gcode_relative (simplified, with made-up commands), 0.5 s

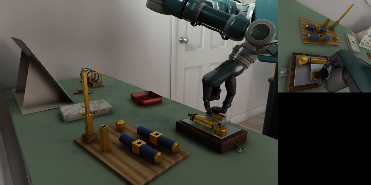R 402 7 915, 1 1 -100, 85 -53 0, 11, tips 15 29 124, 15 65 125, 7 44 67, -10 40 59, -21 40 54. Base. Camera 904 354 1143, -55 -79 -29, -82 58 -2

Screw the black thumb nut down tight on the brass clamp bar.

G91 G1 X-0.2 Y0.9 Z0.2 A0.3 B0.2 C-57.1 S0.0
M100 (middle) 0.1 0.5 -2.5
M100 (ring) -0.5 0.8 -1.4
M100 (little) -0.2 0.6 -1.1
M100 (base) 0.4 0.0 0.0
